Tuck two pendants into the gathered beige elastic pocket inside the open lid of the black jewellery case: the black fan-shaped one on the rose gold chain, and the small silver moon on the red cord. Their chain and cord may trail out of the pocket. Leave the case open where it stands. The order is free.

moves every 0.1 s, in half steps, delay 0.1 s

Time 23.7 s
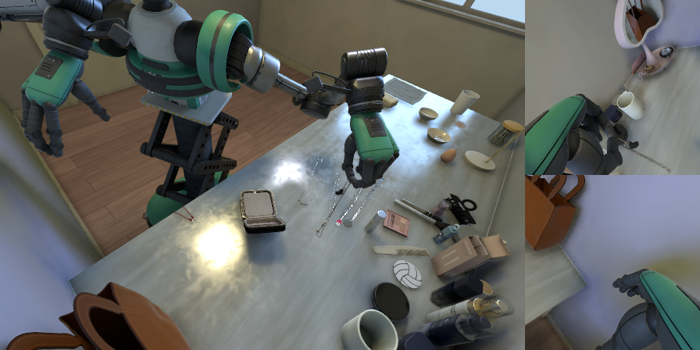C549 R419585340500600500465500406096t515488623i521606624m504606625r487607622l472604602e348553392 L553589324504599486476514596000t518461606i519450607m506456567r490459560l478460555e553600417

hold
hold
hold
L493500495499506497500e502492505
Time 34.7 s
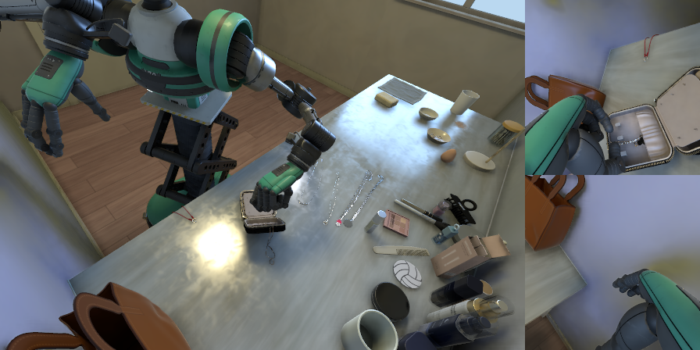C549 R419585340500600501465500406096t515488623i521606624m504606625r487607622l472604602e348553392 L518630329507588453595509531006t517468607i518438607m507457575r490460566l479461559e542613435

L485484494509520493500
L481482493512526492500
L478480491515530491500
L476478490515532489500
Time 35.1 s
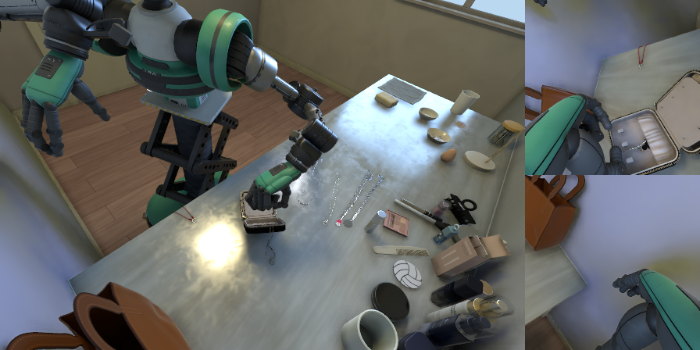C549 R419584340500600500465500406096t515488623i521606624m504606625r487607622l472604602e348553392 L515627329505591458598503518014t517474607i517432607m507457575r490460566l479461559e547609428

L476476490515532489500
L475478492515532489500
L475478492515532491500
L473478491515532491500
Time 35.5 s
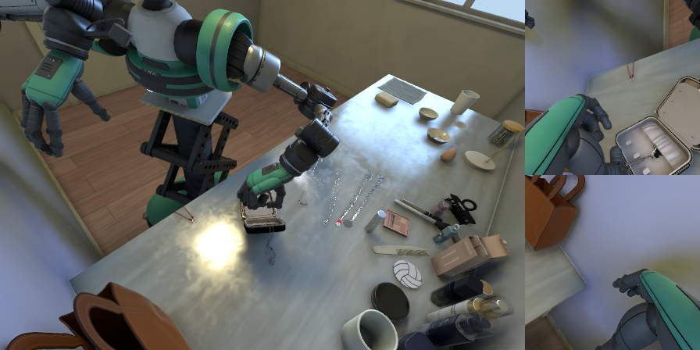C549 R419585340500600500465500406096t515488623i521606624m504606625r487607622l472604602e348553392 L510623327504595468600494495015t518474607i517432607m507457575r490460566l479461559e553600414

L473486493513534490500
L473492498510534491500
L471498501506534491500
L467504506504536491500
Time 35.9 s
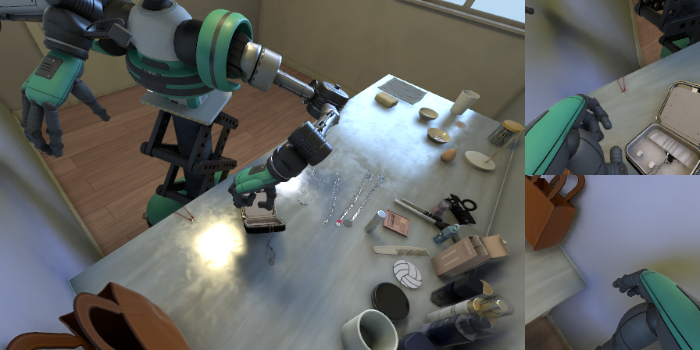C549 R419585340500600500465500406096t515488623i521606624m504606625r487607622l472604602e348553392 L504620326503597475595489470015t518474607i517432607m507457575r490460566l479461559e555591401

L467508508503536493500
L468510509503536493500
L468510509503536493500
L467510508503536493500
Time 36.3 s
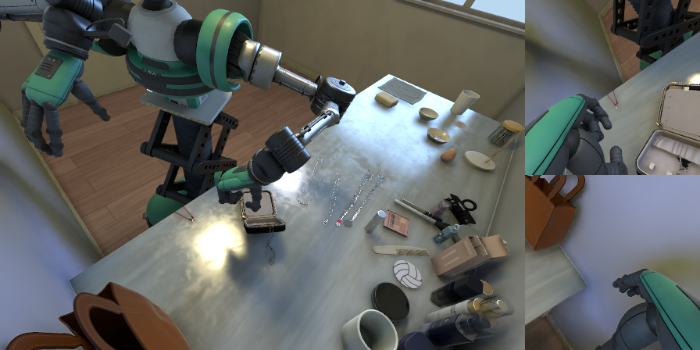C549 R419585340500600500465500406096t515488623i521606624m504606625r487607622l472604602e348553392 L497622327503597477583484446015t518474607i517432607m507457575r490460566l479461559e555584392

L467508508503534493500
L467508506503534493500
L467508508503536493500
L468510509503536493500
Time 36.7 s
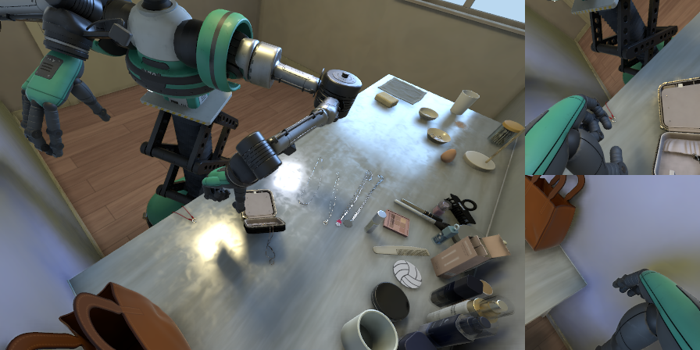C549 R419585340500600500465500406096t515488623i521606624m504606625r487607622l472604602e348553392 L490624329503597478565481426015t518474607i517432607m507457575r490460566l479461559e552574384

L468510509503536493500e477458456
L467510508502536494500e472464456
L467514506503536493500e467464454
L469516507506536491500
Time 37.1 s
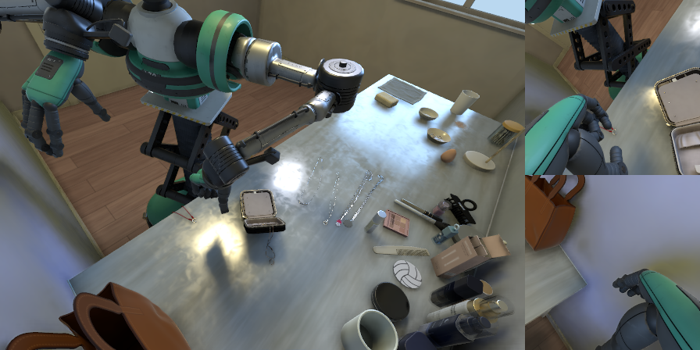C549 R419585340500600501465500406096t515488623i521606624m504606625r487607622l472604602e348553392 L483626331503598479542480412015t518474607i517432607m507457575r490460566l479461559e547565374

L469522507506534491500
L471528508506534490500
L472532506509534489500
L472534506509534489500
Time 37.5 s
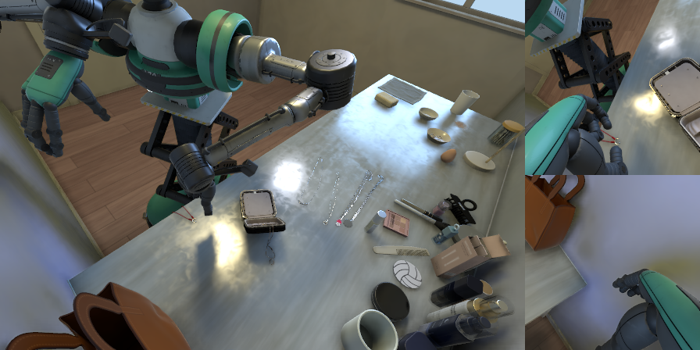C549 R419584340500600500465500406096t515488623i521606624m504606625r487607622l472604602e348553392 L477631332505598482517481403015t518474607i517432607m507457575r490460566l479461559e538557364

L472534506508532490500
L472532506508534490500
L472532506509534489500e427486457
L472534506509534489500e421488460
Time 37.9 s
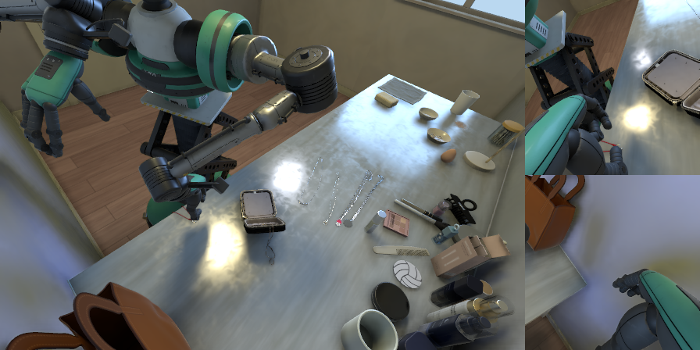C549 R419585340500600500465500406096t515488623i521606624m504606625r487607622l472604602e348553392 L471638334509599487491487401015t518474607i517432607m507457575r490460566l479461559e524554354

L472532506508532490500e427496466
L474528507507528492500e440504473
L483522506506522491500e454512479
L488514502504516495500e468508487
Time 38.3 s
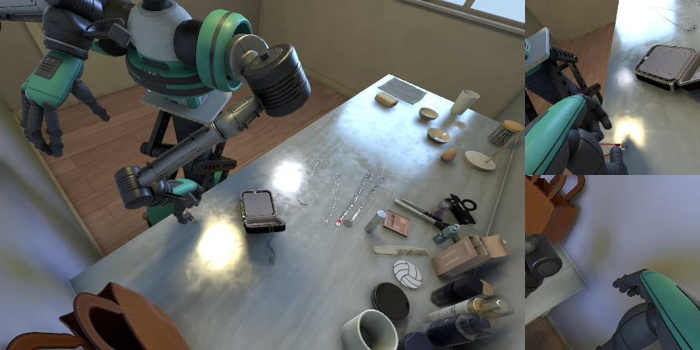C549 R419585340500600501465500406096t515488623i521606624m504606625r487607622l472604602e348553392 L465645335515598490467495406015t518474607i517432607m507457575r490460566l479461559e509553347

L493508501
L497502501500502500500
hold
hold
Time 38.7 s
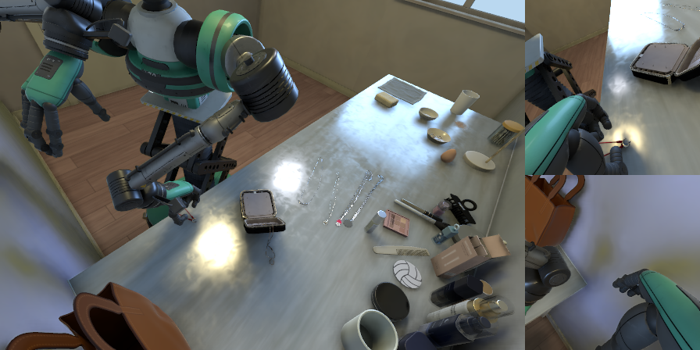C549 R419585340500600501465500406096t515488623i521606624m504606625r487607622l472604602e348553392 L463647336516598491461498408015t518474607i517432607m507457575r490460566l479461559e505554345

hold
L502514501500504500500
L504530501501508498500
L506538502501508498500
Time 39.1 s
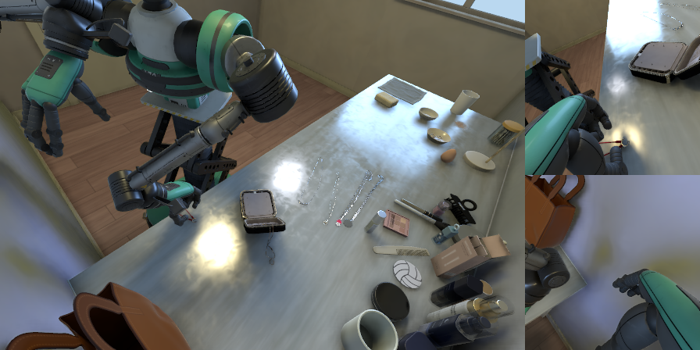C549 R419584340500600500465500406096t515488623i521606624m504606625r487607622l472604602e348553392 L464649336516598491459498409015t518474607i517432607m507457575r490460566l479461559e504554345

L506538502501508498500
L506530500
L504522500
L503512499
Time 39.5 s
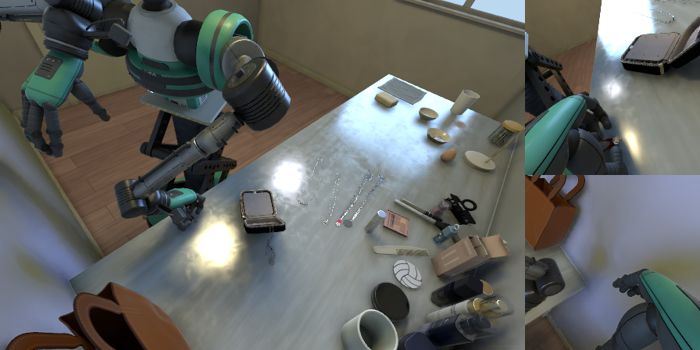C549 R419585340500600501465500406096t515488623i521606624m504606625r487607622l472604602e348553392 L465656336517598490455499411015t518474607i517432607m507457575r490460566l479461559e502558344

hold
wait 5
L500500500
L500502500
hold
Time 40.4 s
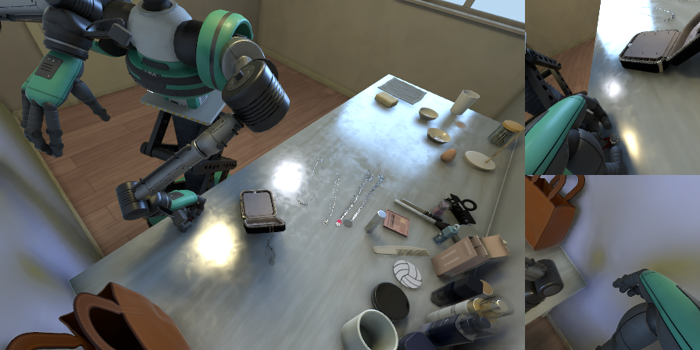C549 R419585340500600501465500406096t515488623i521606624m504606625r487607622l472604602e348553392 L465657336517598490455499411015t518474607i517432607m507457575r490460566l479461559e501559343

hold
hold
L500500500
L500502500
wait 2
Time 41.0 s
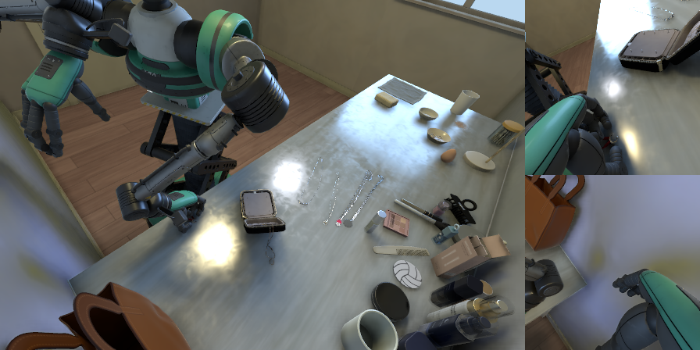C549 R419585340500600500465500406096t515488623i521606624m504606625r487607622l472604602e348553392 L465658336517598490455499411015t518474607i517432607m507457575r490460566l479461559e501559343

L502502501
Lt499500500
hold
hold
Lt500495500i500505500
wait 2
Li500505500
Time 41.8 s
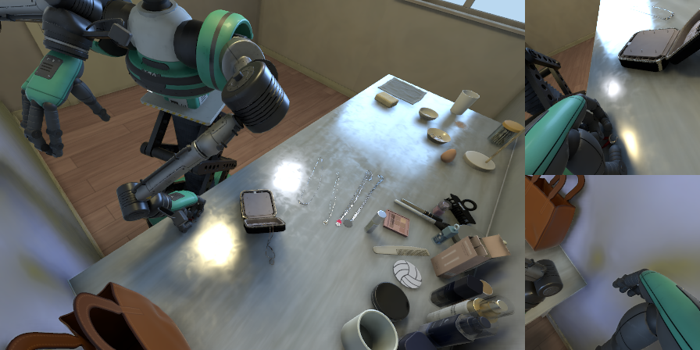C549 R419585340500600501465500406096t515488623i521606624m504606625r487607622l472604602e348553392 L465658335517598490455499411011t517472606i518435608m507457575r490460566l479461559e501559343

hold
Lt500498500i500505500
Lt500497500i500505500
Lt500497500
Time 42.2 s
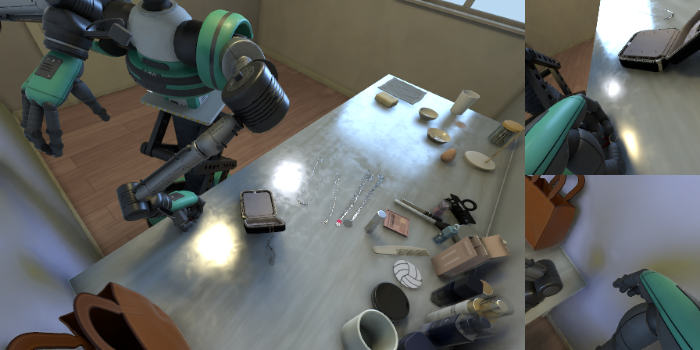C549 R419585340500600500465500406096t515488623i521606624m504606625r487607622l472604602e348553392 L465658335517598490455499411006t517469606i518440608m507457575r490460566l479461559e501559343

Lt500497500i501505500
Lt500501500i500501500
Lt500499499i500502499m500500499r500499499
Lt500497498i500503498m500500497r500500498l500500498
Lr500500497
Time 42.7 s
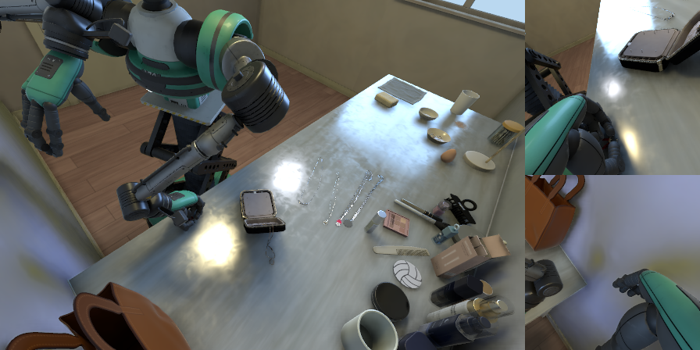C549 R419584340500600500465500406096t515488623i521606624m504606625r487607622l472604602e348553392 L465658336517598490455499411003t517468606i519443608m507457575r490460566l479461559e501559343

Lt501496498i501505498m500500497r500500497l501500497
Lt500497499i501504498m500500497r500500497
Lm500500497l500499498
Lm500500497r499499498l500499498
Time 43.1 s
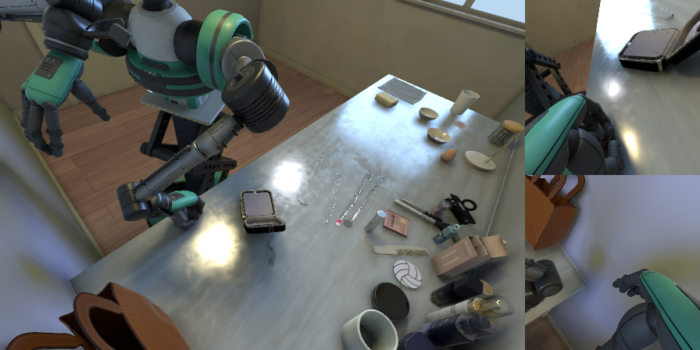C549 R419584340500600500465500406096t515488623i521606624m504606625r487607622l472604602e348553392 L465658336517598490455499411002t518466606i519443608m507456571r491460562l479461556e501559343

hold
hold
L500494500
L500488500
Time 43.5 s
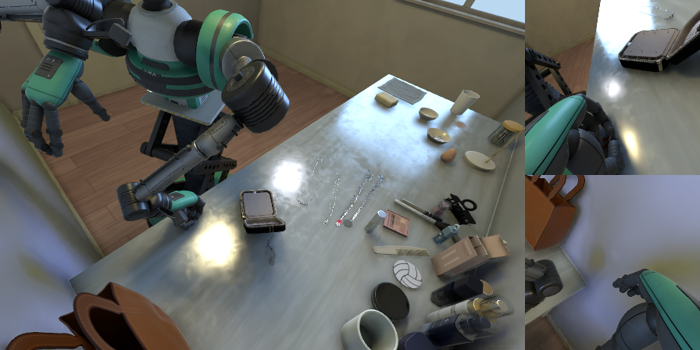C549 R419585340500600500465500406096t515488623i521606624m504606625r487607622l472604602e348553392 L465658336517598490455499411001t518466606i519443608m507456568r490459561l479460555e501559343

L500480500
L499474502
L499466502
L500462500
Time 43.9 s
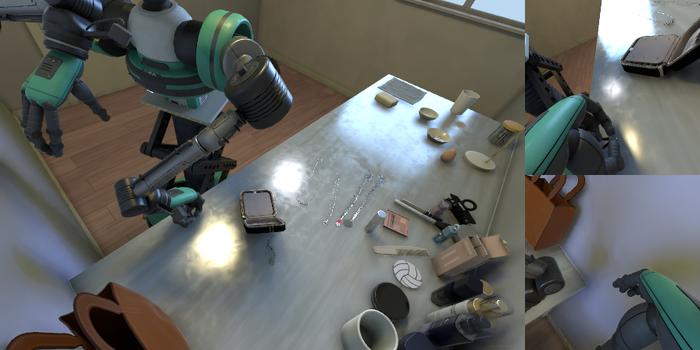C549 R419585340500600501465500406096t515488623i521606624m504606625r487607622l472604602e348553392 L465654336517598490455499411001t518466606i519443608m507456568r490459560l479460554e502557344

L500474500
hold
hold
L500500500
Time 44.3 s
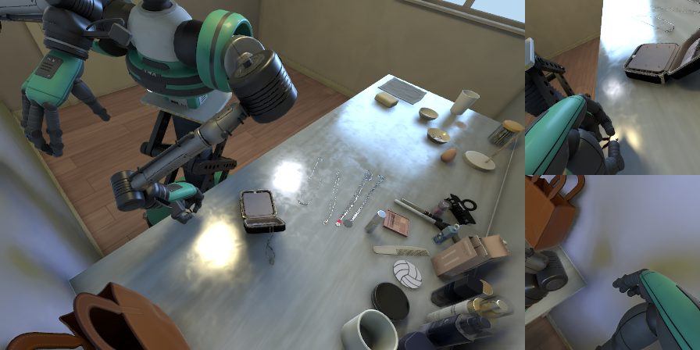C549 R419584340500600500465500406096t515488623i521606624m504606625r487607622l472604602e348553392 L465649336517598490455499411001t518466606i519443608m507456568r490459560l479460554e504555345

hold
hold
hold
hold
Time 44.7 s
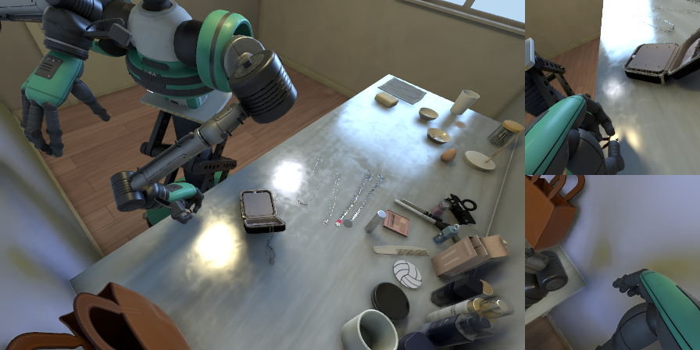C549 R419584340500600500465500406096t515488623i521606624m504606625r487607622l472604602e348553392 L465649336517598490455499411001t518466606i519443608m507456568r490459560l479460554e504555345

hold
hold
hold
hold
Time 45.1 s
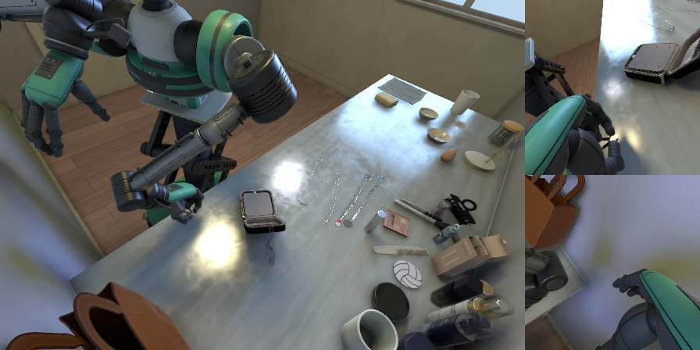C549 R419585340500600501465500406096t515488623i521606624m504606625r487607622l472604602e348553392 L465649336517598490455499411001t518466606i519443608m507456568r490459560l479460554e504555345

hold
L503484497499494502500
L505466493499488504500
L508444490496478505500
L512430487493472506500
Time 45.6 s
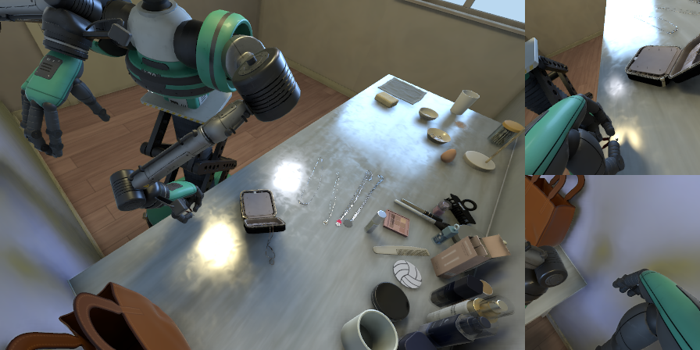C549 R419585340500600501465500406096t515488623i521606624m504606625r487607622l472604602e348553392 L466646335516598491459498409001t518466606i519443608m507456568r490459560l479460554e506553346

L514422486493468506500
L515422484493466506500
L518430482493464506500
L522444479493464508500
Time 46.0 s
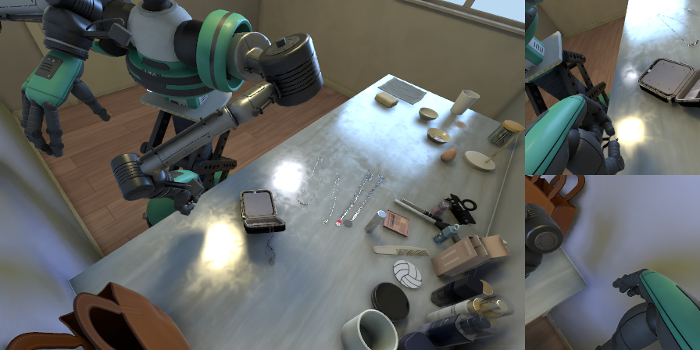C549 R419584340500600501465500406096t515488623i521606624m504606625r487607622l472604602e348553392 L468631332514598489480492402001t518466606i519443608m507456568r490459560l479460554e517548352

L527460476494464509500
L530470473494466509500
L530474473493466508500
L530476473493464508500
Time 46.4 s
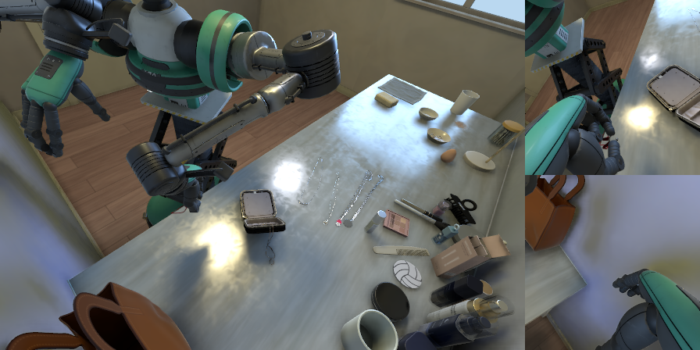C549 R419585340500600501465500406096t515488623i521606624m504606625r487607622l472604602e348553392 L474621327510599488507487401001t518466606i519443608m507456568r490459560l479460554e527548358

L532478474493464506500
L532478474493466506500
L530476473493466508500
L529476475493466508500
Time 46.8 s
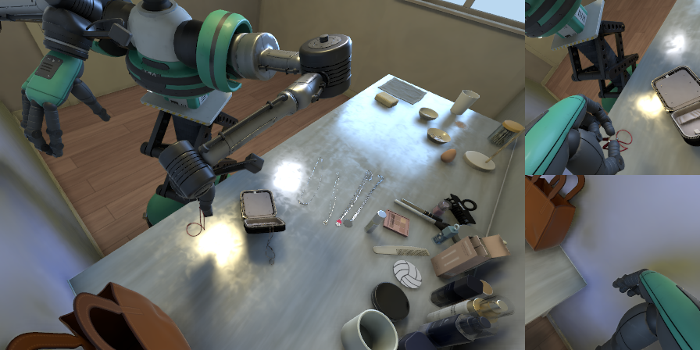C549 R419585340500600501465500406096t515488623i521606624m504606625r487607622l472604602e348553392 L480616321509599485533483407001t518466606i519443608m507456568r490459560l479460554e535550364

L531476476493466508500
L532478474493464508500
L533482477493464508500
L534486479493466508500
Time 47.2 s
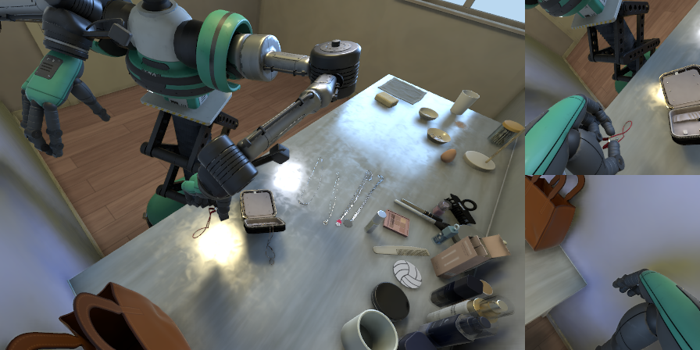C549 R419585340500600501465500406096t515488623i521606624m504606625r487607622l472604602e348553392 L487611315507598482556482419001t518466606i519443608m507456568r490459560l479460554e541554369

L538490481493466508500
L539492483492466510500
L541496484492466510500
L540498486492466510500
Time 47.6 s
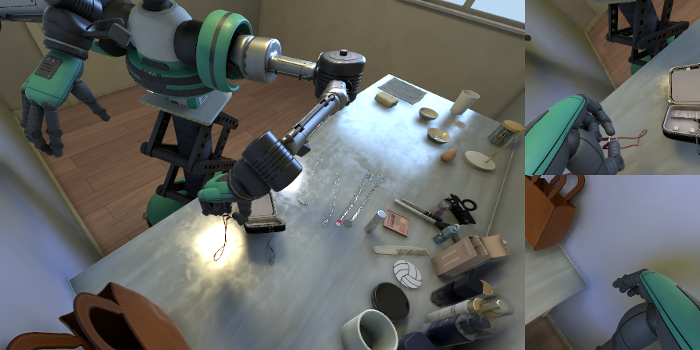C549 R419585340500600501465500406096t515488623i521606624m504606625r487607622l472604602e348553392 L494609311505598479576482437001t518466606i519443608m507456568r490459560l479460554e547561375

L540498486493466508500
L540496486493466508500
L541496484492466510500
L541498484492466510500
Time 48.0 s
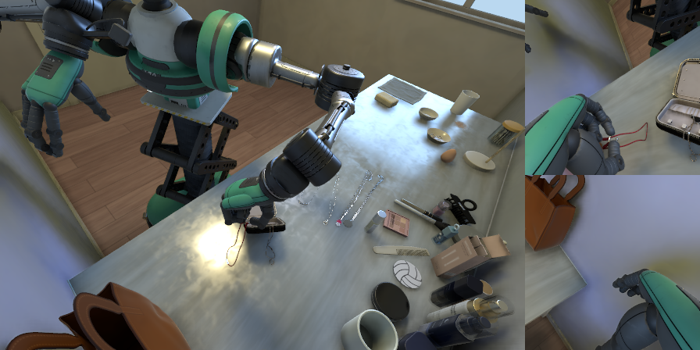C549 R419585340500600501465500406096t515488623i521606624m504606625r487607622l472604602e348553392 L503609308504597475590485459001t518466606i519443608m507456568r490459560l479460554e552571382

L539500488492466510500
L535504495492466510500
L524516510487468510500
L515528528484468508500e499586566
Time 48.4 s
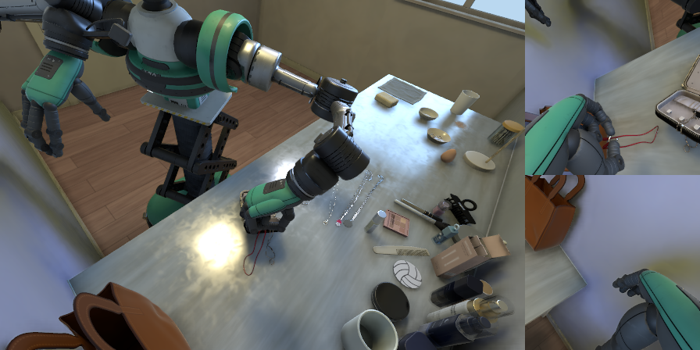C549 R419585340500600501465500406096t515488623i521606624m504606625r487607622l472604602e348553392 L511609305504595470598491484001t518466606i519443608m507456568r490459560l479460554e553583388

L503540546481470510500
L496548559479472509500
L492554563477472510500
L490556563479474509500
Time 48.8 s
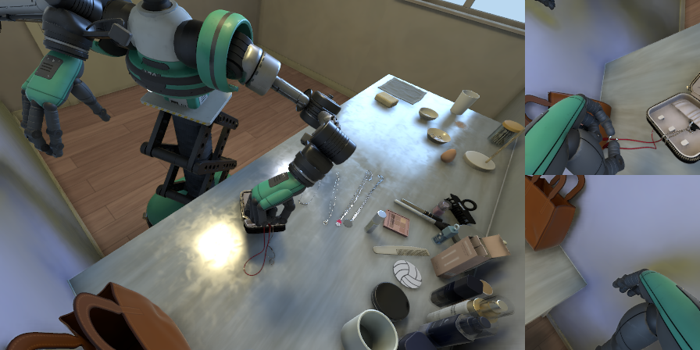C549 R419585340500600501465501406096t515488623i521606624m504606625r487607622l472604602e348553392 L513617313505591458600498507001t518466606i519443608m507456568r490459560l479460554e551603405

L490556556484480507500
L492554546489486506500
L494548532494492504500t501497498i500504499m500500499r500499499
L496538520
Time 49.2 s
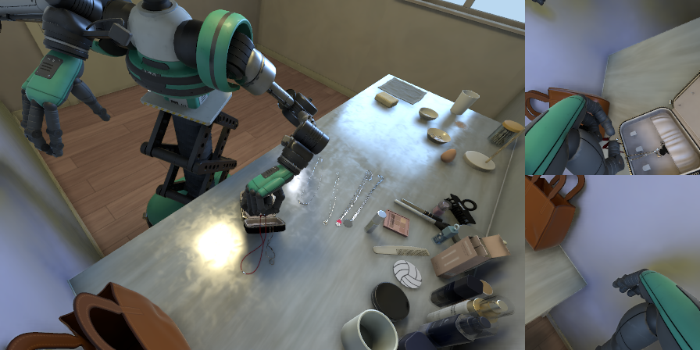C549 R419584340500600501465501406096t515488623i521606624m504606625r487607622l472604602e348553392 L511628324507585448597505522001t518466606i519443608m507456568r490459560l479460554e541617428

L498522510
hold
hold
hold
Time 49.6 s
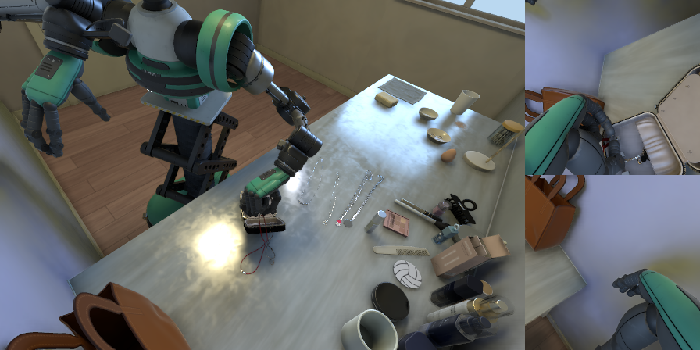C549 R419585340500600501465500406096t515488623i521606624m504606625r487607622l472604602e348553392 L511633327508585447597506523001t518466606i518443609m507456567r490458560l479460554e538619433

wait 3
L500500500
L501508496
L505518493
L504520491
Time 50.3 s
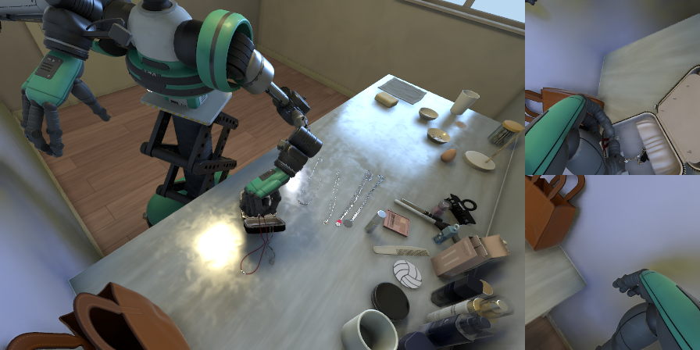C549 R419584340500600500465500406096t515488623i521606624m504606625r487607622l472604602e348553392 L511634327508585448597506523001t518466606i518443609m507456567r490458560l479460554e538619433

L504518491
L501514492
L500512494
L501506496
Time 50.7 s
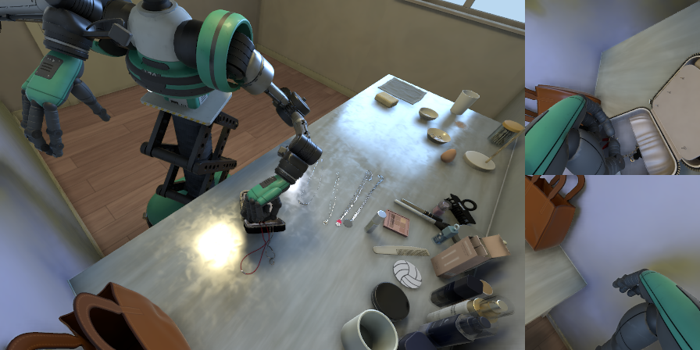C549 R419585340500600500465500406096t515488623i521606624m504606625r487607622l472604602e348553392 L512638325507585448597506523001t518466606i518443609m507456567r490458560l479460554e538620432

L501502498
hold
L500500500
hold
Lt500499499i501502498
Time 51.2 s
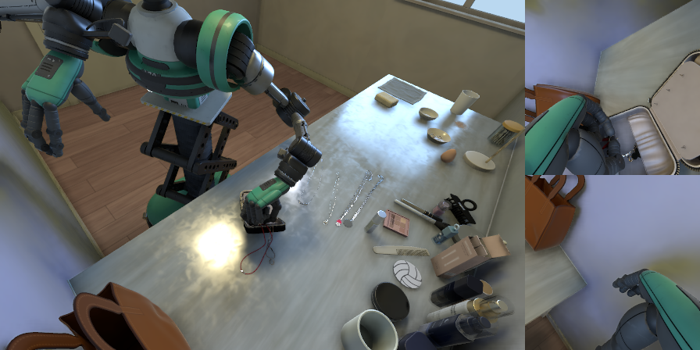C549 R419585340500600500465500406096t515488623i521606624m504606625r487607622l472604602e348553392 L512639324508585448597506523001t518466606i518443609m507456567r490458560l479460554e538620432

Lt500499500i500501500
Lt500501500i500499500
Lt500502500i499498500
Lt500503501i500497500
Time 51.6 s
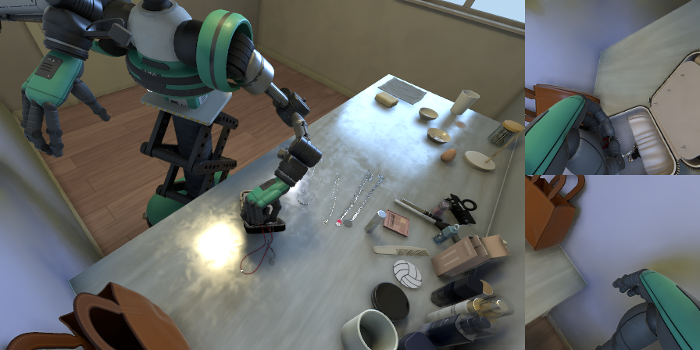C549 R419585340500600500465500406096t515488623i521606624m504606625r487607622l472604602e348553392 L512639324508585448597506523002t518467606i518443609m507456567r490458560l479460554e538620432

Lt500504501i499494500m500500502r500500502l500500501
Lt499502500m500500504l500500502
Lt499500499m500500505
Li500498499r500500502l500500502
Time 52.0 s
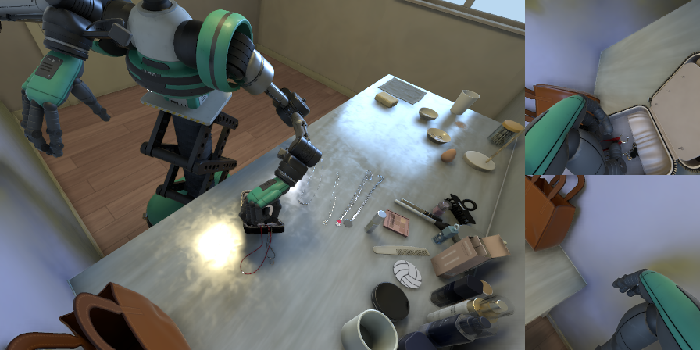C549 R419584340500600500465500406096t515488623i521606624m504606625r487607622l472604602e348553392 L512639324508585448597506523008t518470607i518437609m507457570r490459561l478460556e538620432

Lr500500502
Li500500499m500500502r500500502l500500502
Lr500500502
hold
